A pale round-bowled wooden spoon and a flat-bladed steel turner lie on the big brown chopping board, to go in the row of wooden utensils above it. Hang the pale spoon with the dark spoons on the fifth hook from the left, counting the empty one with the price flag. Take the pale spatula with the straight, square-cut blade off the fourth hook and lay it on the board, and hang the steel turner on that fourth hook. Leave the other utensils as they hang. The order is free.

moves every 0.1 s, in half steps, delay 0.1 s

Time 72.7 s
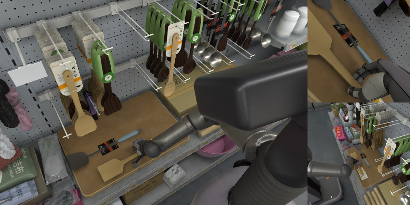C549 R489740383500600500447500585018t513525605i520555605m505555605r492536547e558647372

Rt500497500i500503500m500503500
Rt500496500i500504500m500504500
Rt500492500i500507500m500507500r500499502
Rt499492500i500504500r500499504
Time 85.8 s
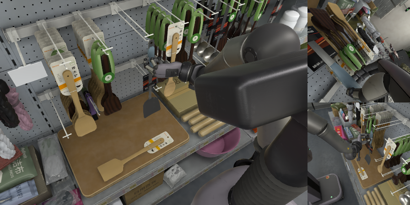C549 R501619406447500585415500447015t513522605i520550606m505551605r492536547e554558337

R487500514
R489502513
R490504509
R493504508
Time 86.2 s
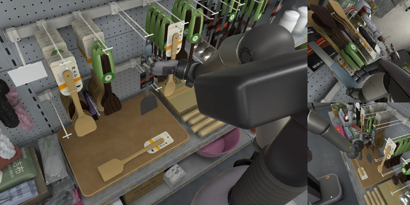C549 R499619409447500585415500447015t513522605i520550606m505551605r492536547e553559339

hold
hold
hold
hold
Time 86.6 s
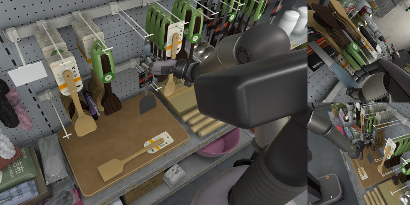C549 R498620410447500585415500447015t513522605i520550606m505551605r492536547e552560340

R498498499
R495500502
R491500507
R487502513
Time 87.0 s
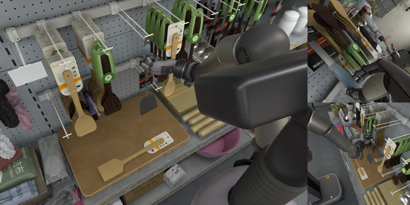C549 R498620410447500585415500447015t513522605i520550606m505551605r492536547e552560341

R485502518
R483500524
R483500526
R483500524
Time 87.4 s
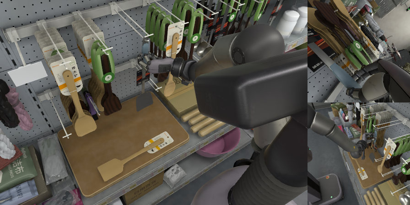C549 R496621413447500585415500447015t513522605i520550606m505551605r492536547e551562343

R486500516
R490500509
R494498504
hold
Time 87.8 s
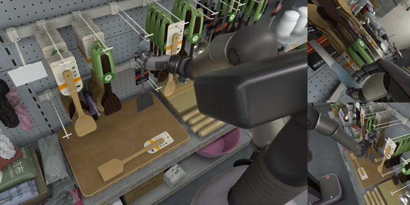C549 R493621417447500585415500447015t513522605i520550606m505551605r492536547e550563345

hold
hold
Rt500510498i499496499m500497499
Rt500503499i500498499m500499499
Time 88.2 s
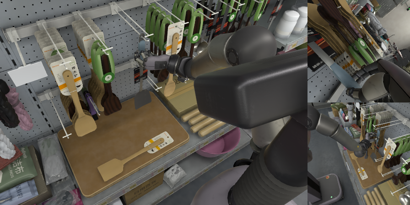C549 R493622417447500585415500447015t513522605i520550606m505551605r492536547e550564345

Rt500499500i500501500m500501500
Rt500498500i500502500m500502500
Rt499497500i500503500m500503500
Rt500496500i500504500m500504500
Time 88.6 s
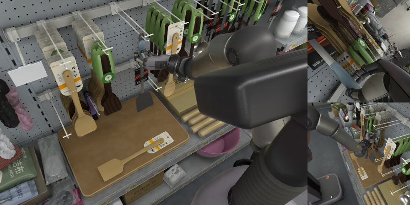C549 R493621417447500585415500447019t513521605i521551606m506552605r492536547e550564345

Rt500492499i499512499m500510500r500499504
Rt500495499r500497505
Rr500498506
Rt499500500i500503500r500499504
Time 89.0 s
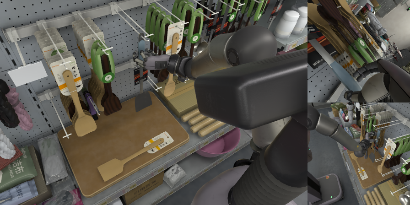C549 R493621417447500585415500447034t513514605i520561605m506561605r492535550e550564345

Rt500501500r500500504
hold
hold
R502500494
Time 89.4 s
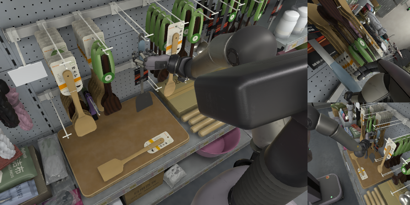C549 R493621417447500585415500447036t513515604i520564605m506563605r492534555e550564345

R506500489
R512500479
R517502470
R526506456
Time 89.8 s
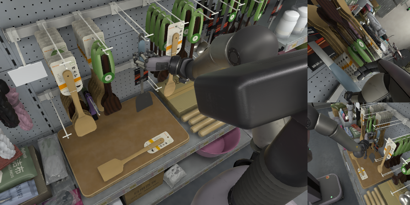C549 R494622415447500585415500447036t513515604i520564605m506563605r492534555e550563345

R532512443
R540520433e519484481
R541524430
R540526433
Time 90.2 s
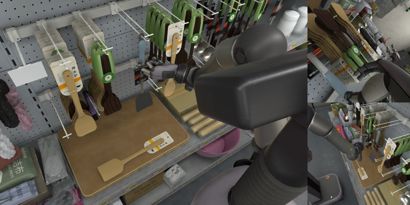C549 R500624407447500585415500447036t513515604i520564605m506563605r492534555e552561341

R535526440
R526522454
R517516468
R509508480
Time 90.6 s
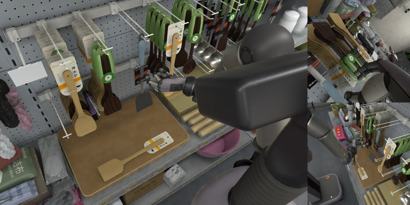C549 R506628398447500585415500447036t513515604i520564605m506563605r492534555e554559340

hold
R501500496
hold
hold
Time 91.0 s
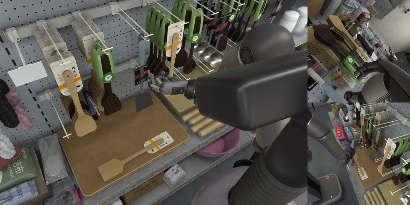C549 R507629396447500585415500447036t513515604i520564605m506563605r492534555e554559340

hold
hold
hold
hold
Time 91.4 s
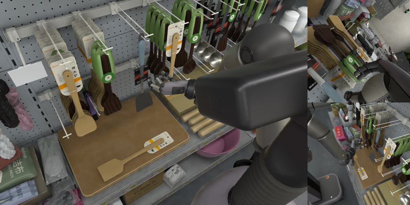C549 R507629396447500585415500447036t513515604i520564605m506563605r492534555e554559340

hold
hold
hold
hold
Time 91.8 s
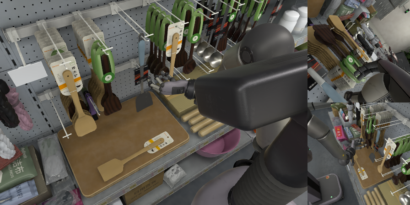C549 R507629396447500585415500447036t513515604i520564605m506563605r492534555e554559340

done
